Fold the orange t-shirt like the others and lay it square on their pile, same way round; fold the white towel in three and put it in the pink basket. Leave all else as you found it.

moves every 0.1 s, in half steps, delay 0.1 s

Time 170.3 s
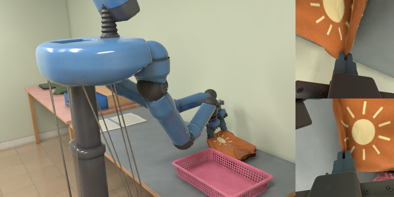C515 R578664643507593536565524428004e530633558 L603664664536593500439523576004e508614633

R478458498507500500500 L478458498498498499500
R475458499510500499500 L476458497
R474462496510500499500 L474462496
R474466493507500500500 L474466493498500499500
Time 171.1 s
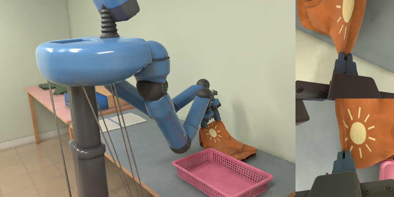C515 R569649641507588546566531431004e527636555 L594650662537593499439525575004e503620632

hold
hold
hold
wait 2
B500502500
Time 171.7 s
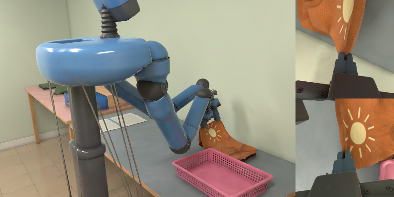C515 R569650641507589546566531431004e527636555 L594650662537593499439525575004e503620632

B500508500
B499517499
B498527499
L494500506499498497500 B498536499
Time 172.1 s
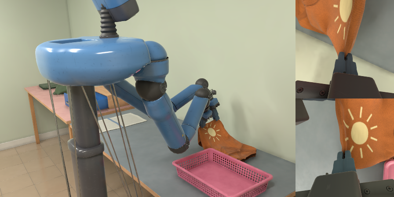C515 R566650646507588546565531431004e523636561 L591650666537593499439525575004e499620637

B498543500
B498549500
B497554499
B497557498
